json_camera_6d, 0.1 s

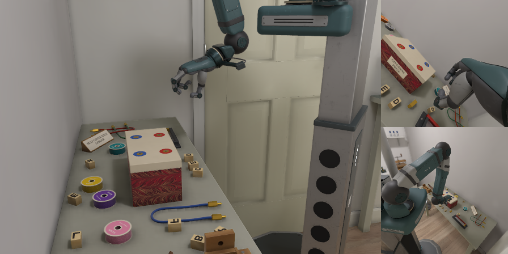R -20 -91 1039, -33 92 23, -86 -20 -47, 18, tips 17 23 106, 17 68 108, 6 44 74. Base. Camera 1241, -2 -95 -32
{"arm": {"position": [-0.020, -0.091, 1.039], "rotation": [0.383, 0.350, -0.855, -0.862, -0.199, -0.467], "gripper": 0.018, "thumb": [0.017, 0.023, 0.106], "index": [0.017, 0.068, 0.108], "middle": [0.006, 0.044, 0.074]}, "base": [0.000, 0.000, 0.000]}

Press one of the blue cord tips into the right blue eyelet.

{"arm": {"position": [-0.021, -0.090, 1.038], "rotation": [0.386, 0.349, -0.854, -0.860, -0.198, -0.470], "gripper": 0.016, "thumb": [0.017, 0.024, 0.106], "index": [0.018, 0.066, 0.107], "middle": [0.006, 0.044, 0.074]}, "base": [0.000, 0.000, 0.000]}
